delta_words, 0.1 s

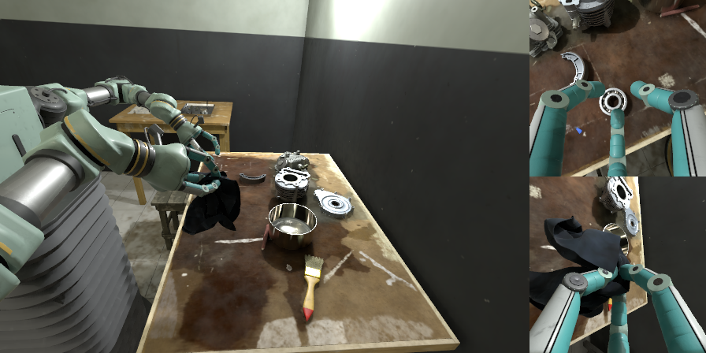R -102 278 449, 59 56 58, 81 -42 -42, 2, tips 0 -8 148, 7 6 149, -8 7 148. L -178 405 815, 70 69 -17, 1 -25 -97, 35, tips 0 26 147, 22 -13 147, -22 -13 147. Camera 556, 3 51 86, 100 -5 0

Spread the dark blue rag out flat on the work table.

R left 7 down 40 near 8 tipnear 1 tipleft 1 open 26t500525484i471481475m529481476 L right 0 close 1t500500500i500500500m500500500
